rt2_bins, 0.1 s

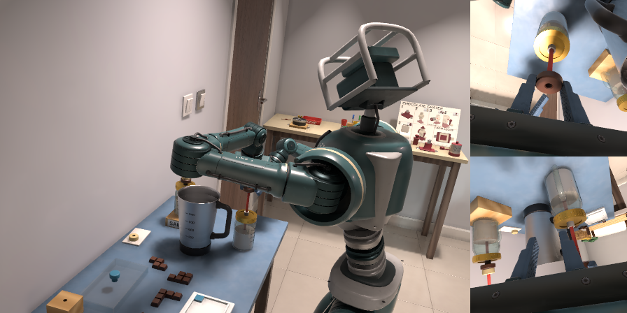R 388 -109 172, 13 76 -63, -98 19 2, 32. L 362 -14 223, 13 -31 -94, 93 37 1, 36. Base. Camera -213 1077 745, 48 -82 -33, -84 -53 10

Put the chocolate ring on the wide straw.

0 128 128 128 128 128 128 182 128 128 126 128 128 128 176 128 128 128
